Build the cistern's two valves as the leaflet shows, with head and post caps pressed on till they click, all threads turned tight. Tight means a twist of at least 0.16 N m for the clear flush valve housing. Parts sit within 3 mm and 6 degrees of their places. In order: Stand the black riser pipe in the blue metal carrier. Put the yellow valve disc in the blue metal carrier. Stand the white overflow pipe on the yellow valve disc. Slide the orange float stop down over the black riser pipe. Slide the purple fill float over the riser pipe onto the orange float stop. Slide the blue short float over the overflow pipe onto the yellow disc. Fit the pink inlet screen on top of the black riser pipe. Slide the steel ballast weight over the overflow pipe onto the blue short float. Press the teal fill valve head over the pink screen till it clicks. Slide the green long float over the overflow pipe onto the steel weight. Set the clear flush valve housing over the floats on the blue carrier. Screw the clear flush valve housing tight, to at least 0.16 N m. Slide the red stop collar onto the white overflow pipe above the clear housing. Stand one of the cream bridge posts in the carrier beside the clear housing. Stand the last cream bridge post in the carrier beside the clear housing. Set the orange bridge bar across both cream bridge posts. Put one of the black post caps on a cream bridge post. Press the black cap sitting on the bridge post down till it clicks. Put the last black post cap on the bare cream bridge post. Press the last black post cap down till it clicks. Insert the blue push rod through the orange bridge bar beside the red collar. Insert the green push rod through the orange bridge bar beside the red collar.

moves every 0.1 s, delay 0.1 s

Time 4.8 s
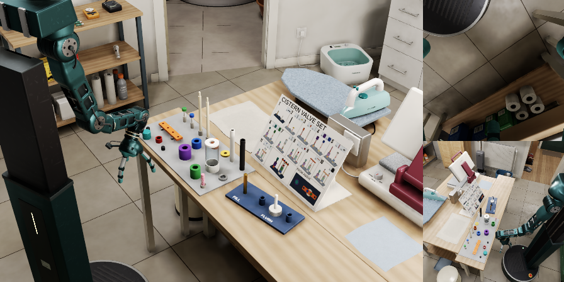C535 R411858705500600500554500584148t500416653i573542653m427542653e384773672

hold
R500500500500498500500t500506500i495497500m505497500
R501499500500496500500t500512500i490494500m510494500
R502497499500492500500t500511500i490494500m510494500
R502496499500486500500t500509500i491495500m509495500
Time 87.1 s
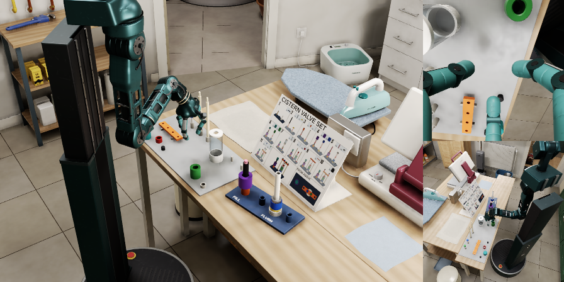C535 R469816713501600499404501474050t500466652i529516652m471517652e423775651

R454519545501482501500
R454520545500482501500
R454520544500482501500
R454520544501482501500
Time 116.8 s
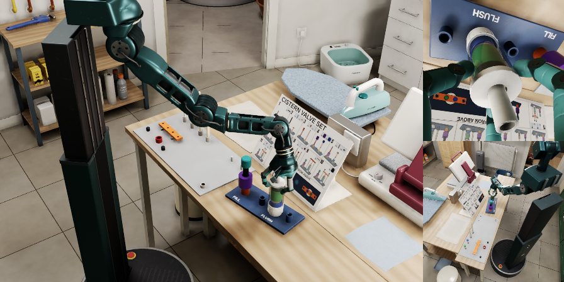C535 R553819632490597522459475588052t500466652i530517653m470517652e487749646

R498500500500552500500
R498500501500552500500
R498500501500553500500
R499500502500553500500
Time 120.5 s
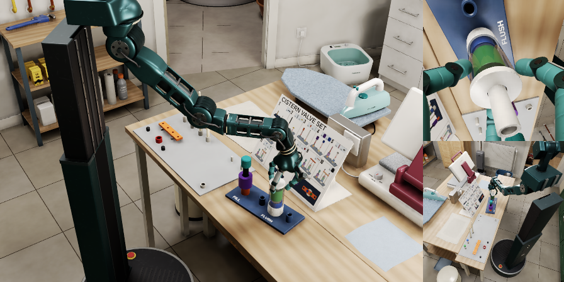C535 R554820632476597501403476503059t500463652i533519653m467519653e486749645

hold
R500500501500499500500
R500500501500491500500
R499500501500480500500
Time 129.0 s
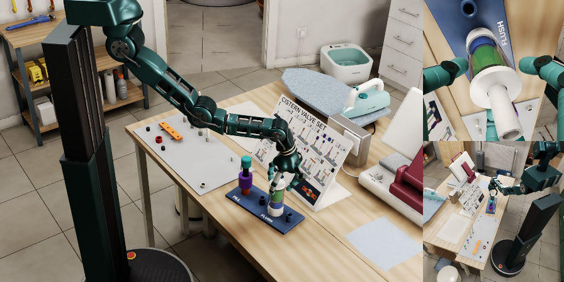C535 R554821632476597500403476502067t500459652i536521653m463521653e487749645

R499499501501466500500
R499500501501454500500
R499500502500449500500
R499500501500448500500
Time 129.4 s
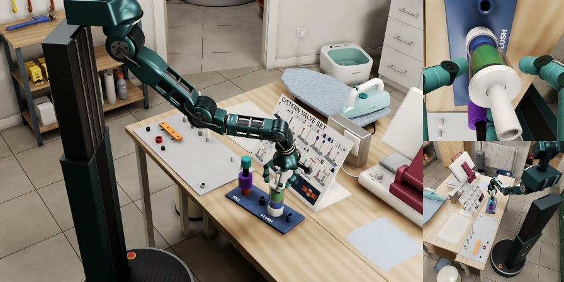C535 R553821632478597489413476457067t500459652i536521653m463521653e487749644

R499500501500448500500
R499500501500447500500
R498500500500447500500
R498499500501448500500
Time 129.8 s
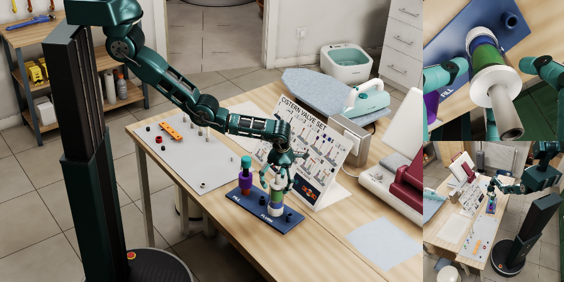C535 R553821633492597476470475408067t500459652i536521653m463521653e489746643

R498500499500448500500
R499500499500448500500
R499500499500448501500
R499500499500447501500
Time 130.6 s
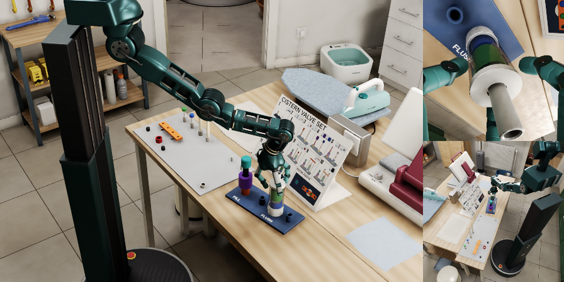C535 R553821632523597493593475471067t500459652i536521653m463521653e494741643

R501500499500448500500
R501500499500448500500
R501500499500447500500
R501500499499447500500
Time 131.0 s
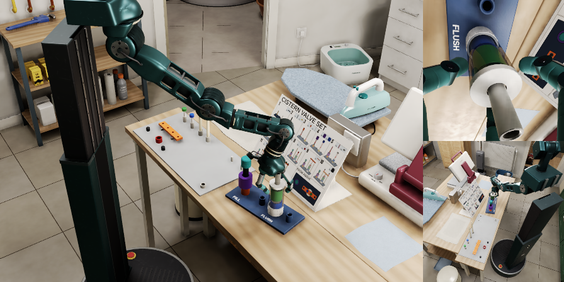C535 R553821632522597512585475546067t500459652i536521653m463521653e493741644

R501500499499448500500
R501500500500448500500
R501500500500448500500
R502500500500448500500
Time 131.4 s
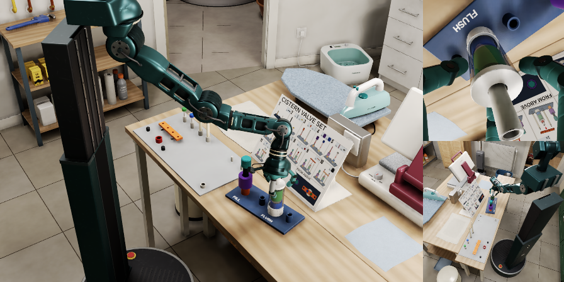C535 R553821632506597524526476593067t500459652i536521653m463521653e491745645

R502500501500448500500
R501500501500447500500
R501500501500447499500
R501500501500449499500t500501501i498499500m503499500
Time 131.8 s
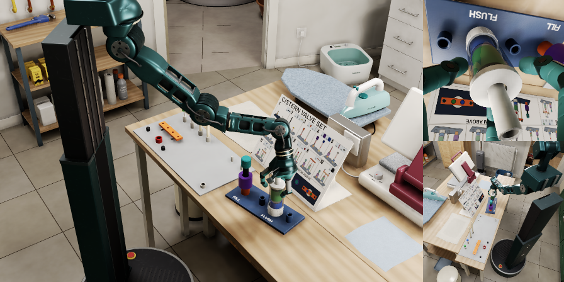C535 R554821632487597521452475584067t500459652i536521653m463521653e488748646

R501500501500457500500t500504501i495497500m505497500
R501500500500468500500
R500500500500482500500t500506500i495497500m505497500
Rt500506500i495497500m505497500
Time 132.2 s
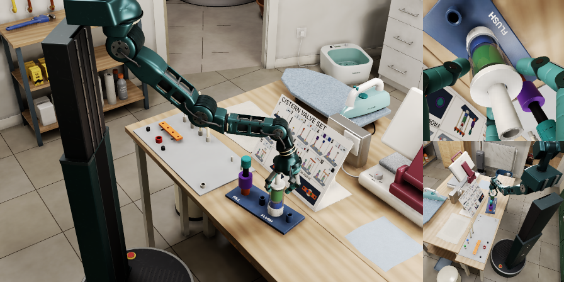C535 R554821632478597509411476538059t500462653i533519653m467519653e487749645

R499500499500508500500t500506500i498499500m505497500
R499500499500520500500t500503499i496498499m504498499
R498501499500534500500t500507497i490494496m510494496
R498501499500546500500t500512496i484491494m515491494
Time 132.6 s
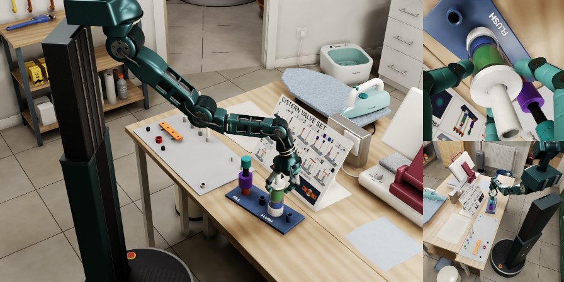C535 R554821632479597511414476546054t500465653i531518653m469518653e487749645

R498500499500551500500t500514496i483490494m516491494
R498500499500552500500t500513496i484491494m516491494
R498500500500552500500
R498500500500552501500
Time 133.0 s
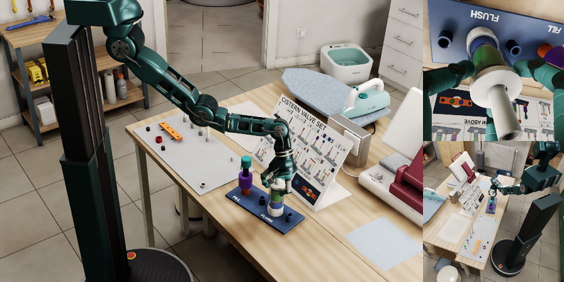C535 R553821632492597523467476591051t500466652i530517652m470517653e488748646

R498500501500552501500
R498500501500552500500
R498500501500552500500
R499500502500552500500
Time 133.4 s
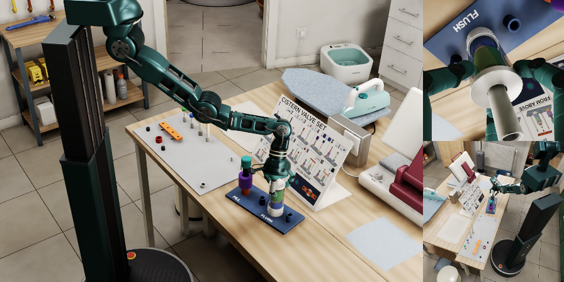C535 R553821632511597522541476588051t500466652i530517652m470517653e491745646

R499500502500552500500
R499500502501552500500
R500500502501551500500
R500500502500551500500
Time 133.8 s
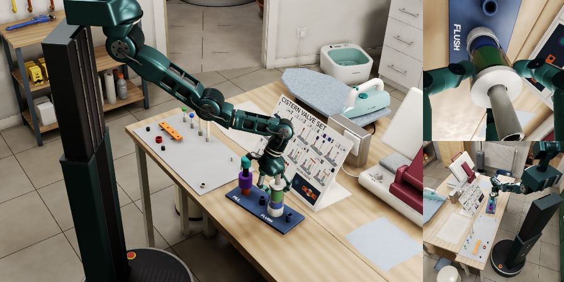C535 R553821632523597508591476532051t500466652i530517652m470517653e494741645

R501500502500552500500
R501500502500552500500
R502500501500552499500
R502500501500552499500
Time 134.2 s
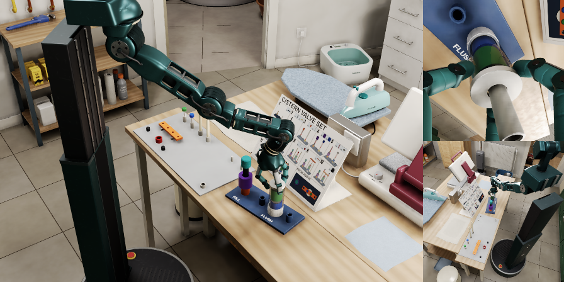C535 R553821633521597489588476459051t500466652i530517652m470517653e495740643

R502500501500552499500
R503500500500552499500
R503500500500552500500
R502500499500552500500
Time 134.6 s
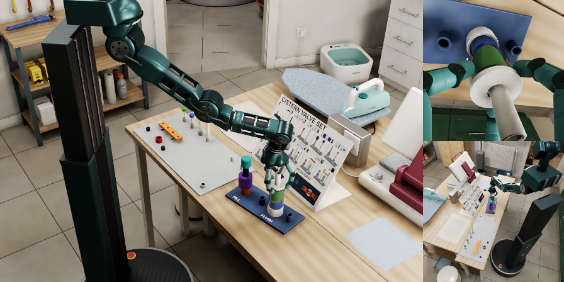C535 R553821633508597477532475409051t500466652i530517652m470517653e492743643

R502500499500552499500
R502500499500551499500
R502500499500541500500
R501500499500530500500
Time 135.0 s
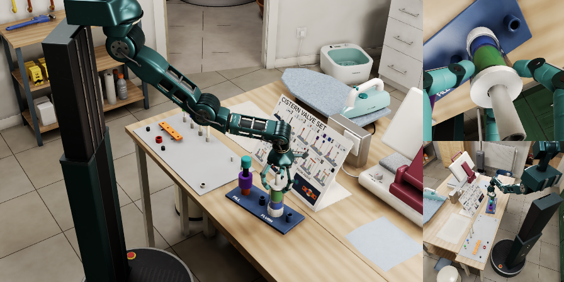C535 R553822633489597478458476412051t500466652i530517652m470517653e489746643

R501500499499525500500
R501500499499524500500
R500500499499523500500
R500499499500523500500
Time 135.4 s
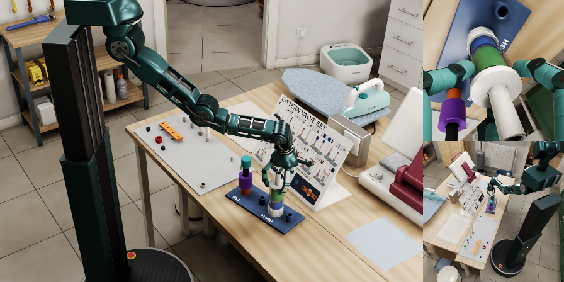C535 R554822633481597485426476437051t500467652i530517652m470517653e488747644

R500500499500524500500
R500500499499525500500
R500499499499524500500
R499499499500524500500
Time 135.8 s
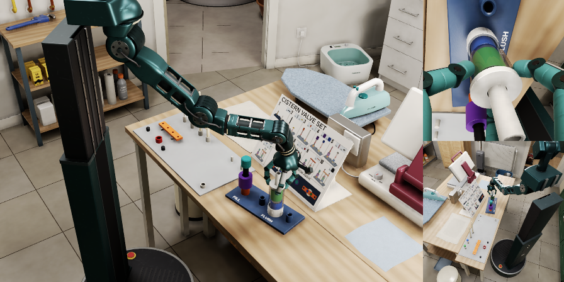C535 R554822632477597492409476466051t500467652i529517652m470517653e487748644

R499500499500517500500
hold
Ri485493495
hold
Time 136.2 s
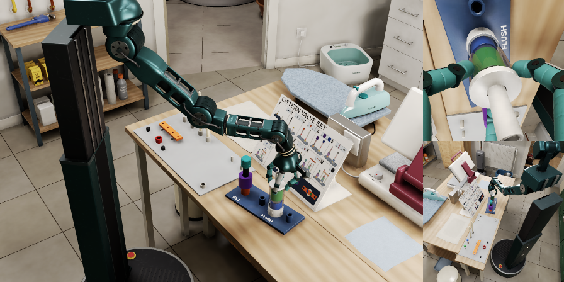C535 R554822632477597497404477486051t500466652i529517652m470517653e487749644

Rt500510497i488494496m514492495
Rt500504499i495498499m505497499
Rt500499500i501500500m499500500
Rt500499500
Rt500498500i502501500m499501500
Rt500498500i502501500m498501500
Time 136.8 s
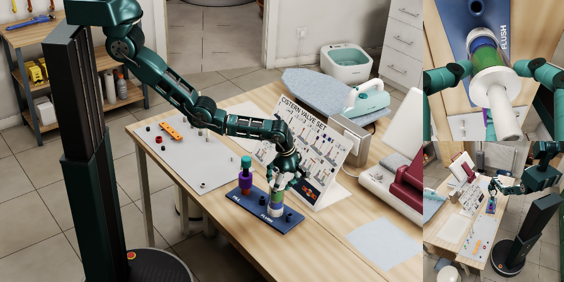C535 R554822632476597497404476487055t500464652i530517652m468518653e487749644

Rt500495500i504502500m496503500
Rt500495500i505503500
Rm497502499
hold
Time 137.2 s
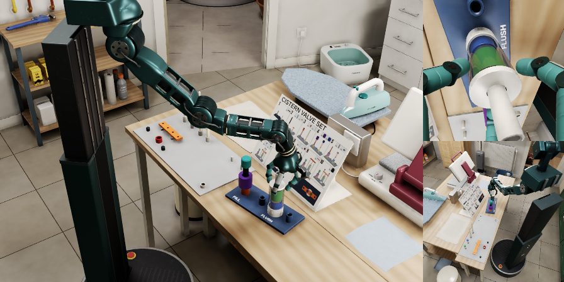C535 R554822632476597497404476488063t500460652i534519652m465520653e487749644

R500499500500499500500
R500499501500491500500
R500500501500480500500
R499500501500466500500
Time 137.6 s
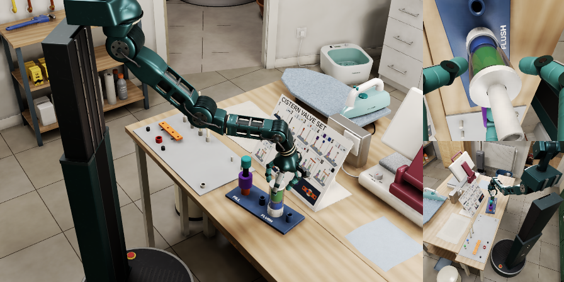C535 R554821632476597496405476482067t500458652i536521652m464521652e487749644

R499500501500455500500
R499500501500450500500
R499500501500448500500
R498500501500447500500
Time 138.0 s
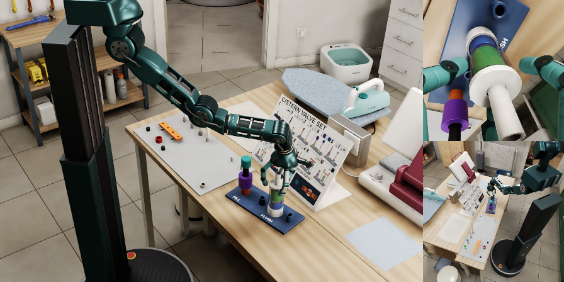C535 R553821633483597482433476430067t500458652i536521652m464521652e488748644

R499500500500448500500
R499500500500448500500
R498500499500448500500
R498499499501448500500
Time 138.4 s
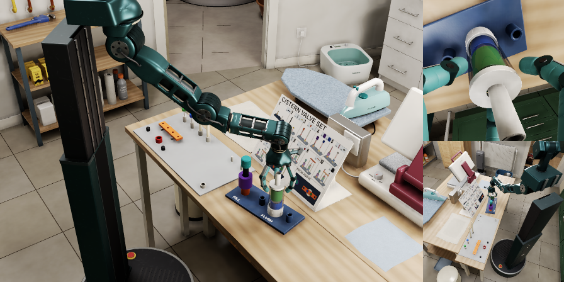C535 R553822633501597475503475403067t500458652i536521652m464521652e491745643

R498499499500448501500
R499500499500448501500
R500500500500448500500
R499500499500448500500
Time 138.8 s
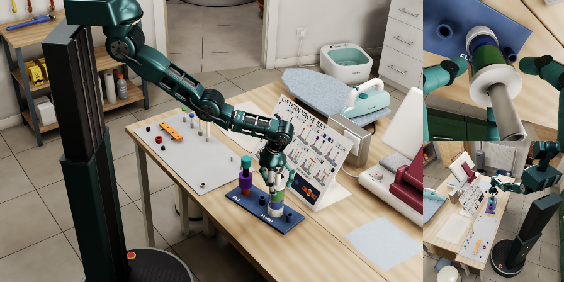C535 R553822632518597483571476434067t500458652i536521652m464521652e494741643

R499500499500448500500
R500499499500448500500
R501499499500448500500
R501500499500448500500
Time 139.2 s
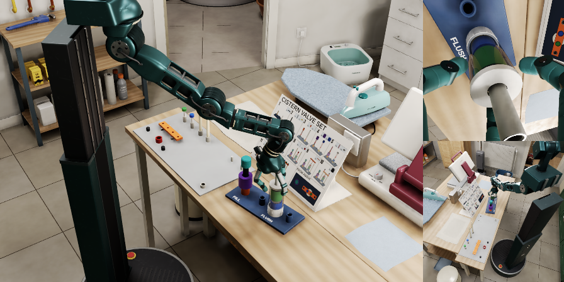C535 R553822632525597501597475504067t500458652i536521652m464521652e494740644

R501500499500448500500
R501500499499448500500
R501500499499448500500
R501500500500448500500
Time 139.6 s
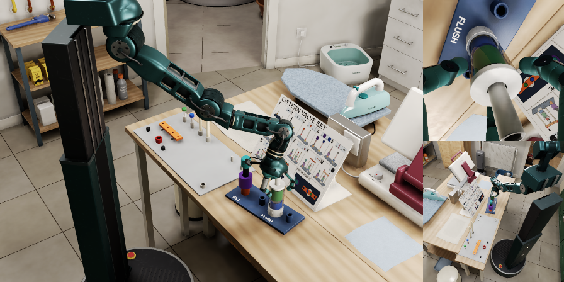C535 R553821632517597518565476572067t500458652i536521652m464521652e493742645

R502500500500449500500
R501501500500457500500
R501500500500468500500
R500494500500482500500
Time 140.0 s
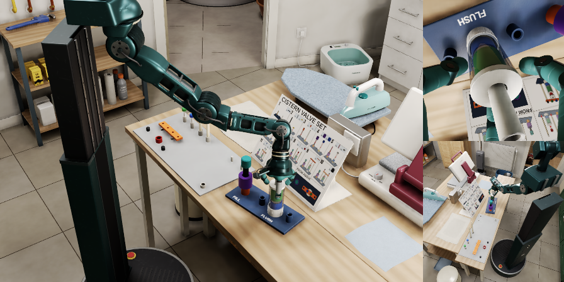C535 R553821632500597524500476597067t500458652i536521652m464521652e490746646

R499487501500493500500t500502500i498499500m502499500
R496475503500498499500t500508500i494496500m506496500
R490465506500498499500t500512500i490494500m510494500
R477468513499494498500t500501500i498499500m502499500
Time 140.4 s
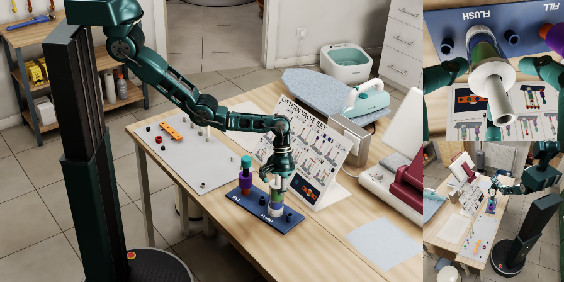C535 R553815632496597524483476596063t500461652i534520652m465520652e487749646

R465477519499490498500t500505498i493496498m507496498
R457484524499488498500t500503500i498499500m502499500
R451489529499486497500t500503500i497498500m503498500
R447494533499484497500t500505499i493496498m507496498
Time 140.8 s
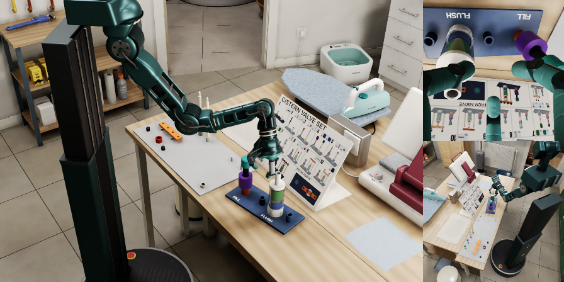C535 R540804640497598521470479593046t500468651i527516651m472516651e473761651

R447497535498484497500t500501501i499499501m502499501
R448499536498484497500t500504499i496498499m504498499
R448501537499483498500t500499501i502501502m498501502
R450503538499483498500
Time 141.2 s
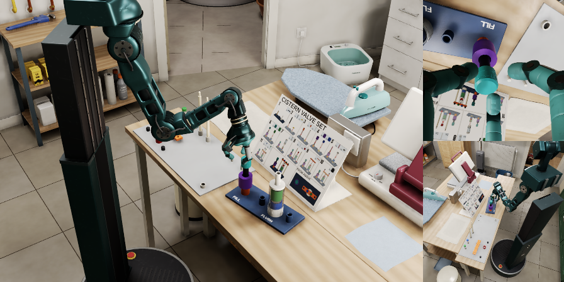C535 R517802654498599517447485584040t500471652i524514652m476514652e450772657

R451505539499483498500i502501501m498501501
R452507541499483498500
R454509542498483498500
R455511543498484498500
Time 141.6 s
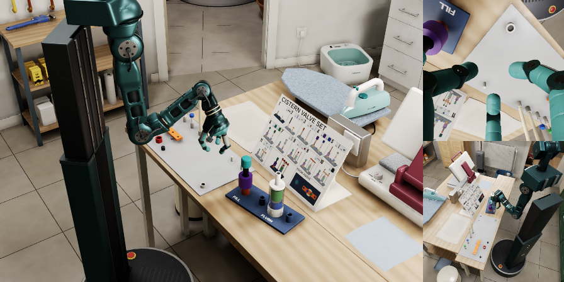C535 R496804672498599514427489568042t500471652i525515653m475515653e428775657

R456513544499484498500
R458515544499483499500
R460517545499483499500
R461519546499484499500
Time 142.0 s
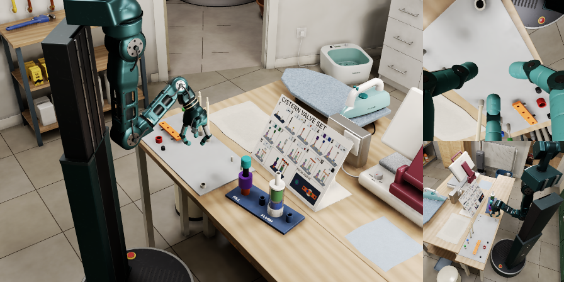C535 R477809690499600509412495547042t500471652i525515653m474515653e419775649

R462521548499484499500
R463523549498484500500
R465524548498485500500
R466525548499485500500
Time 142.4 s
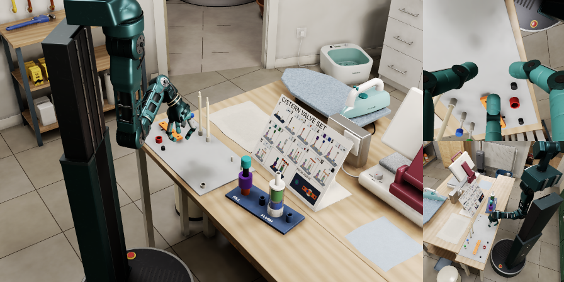C535 R460818710500600506403498525042t500471652i525515653m474515653e424775650

R467526549499485500500
R469527550499485500500
R471528549499485500500
R473528547499486500500
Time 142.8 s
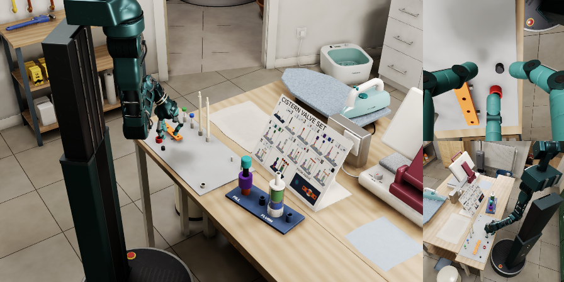C535 R446829731500600503400500502042t500471652i526515653m474515653e427775664

R476525542499488500500
R482521532499491500500
R489516519500494500500
R495510508
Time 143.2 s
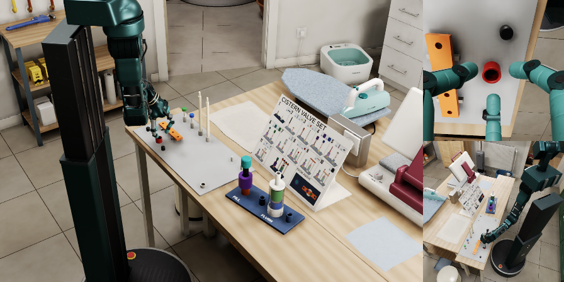C535 R436840749500600500401500484042t500471652i526515653m474515653e424772681

hold
hold
hold
hold
